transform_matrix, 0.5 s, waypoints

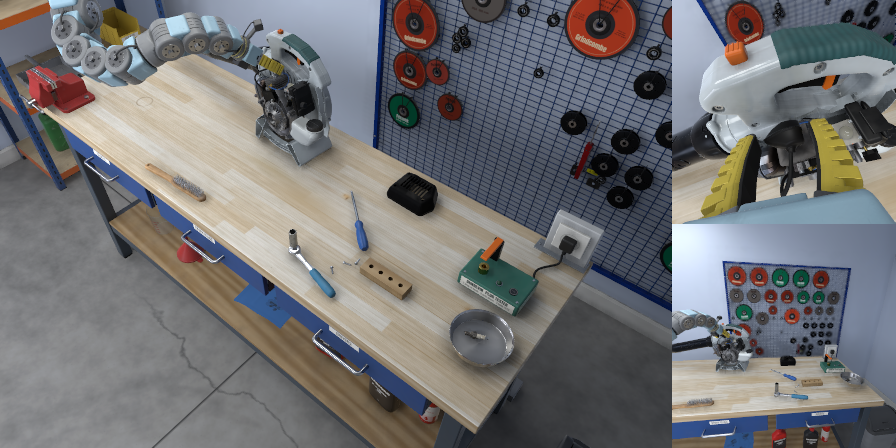R 474 425 280, 2 74 -68, 100 2 5, 63. Base. Camera 1727 -373 1150, -53 44 -73, 65 76 -1
matrix: -0.052 0.998 0.018 0.474 0.676 0.022 0.736 0.425 0.735 0.050 -0.676 0.280; gripper: 0.063
base: 0.000 0.000 0.000

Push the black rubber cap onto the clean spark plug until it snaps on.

matrix: -0.058 0.998 -0.025 0.482 0.809 0.061 0.584 0.422 0.585 0.014 -0.811 0.313; gripper: 0.023
